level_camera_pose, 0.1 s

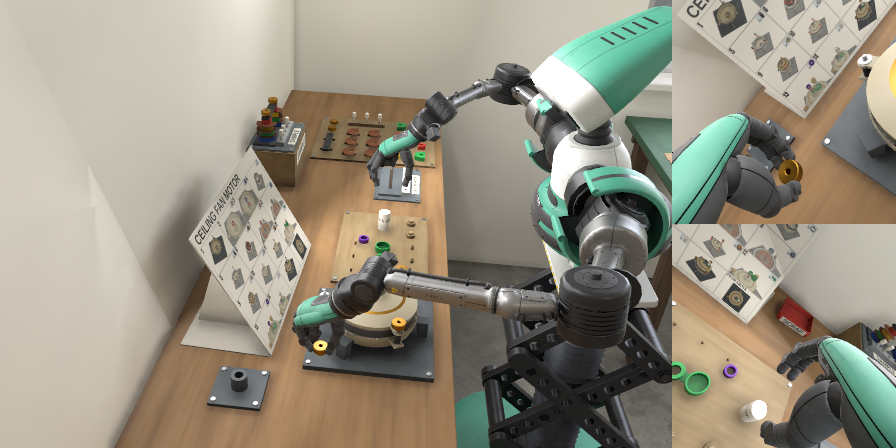R 163 775 1489, 0 100 -1, -100 0 9, 56, tips 15 11 124, 24 82 125, 7 82 126, -10 40 66, -21 39 60. L -3 822 922, 2 100 -1, 86 -2 -50, 19, tips 15 -29 124, 23 -64 125, 6 -62 125, -10 -43 55, -22 -42 51. Base. Camera 926, 2 52 85, 100 -3 0
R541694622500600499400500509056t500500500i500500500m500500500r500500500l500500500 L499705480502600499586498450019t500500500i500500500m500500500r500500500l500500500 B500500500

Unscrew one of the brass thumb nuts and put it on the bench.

Rr500500499 L499715479501600499568498427004t501483495i499510497m500507497l501500501
